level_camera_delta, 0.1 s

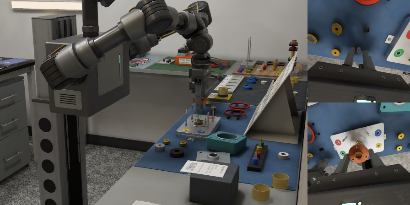R 177 438 1592, 0 100 0, -34 0 -94, 59. L 198 536 1799, 0 100 0, -35 0 -94, 26. Base. Camera 566, 0 28 96, 100 0 0

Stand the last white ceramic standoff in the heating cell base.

R500499500500500500494 L500506500500500500500 B500500500
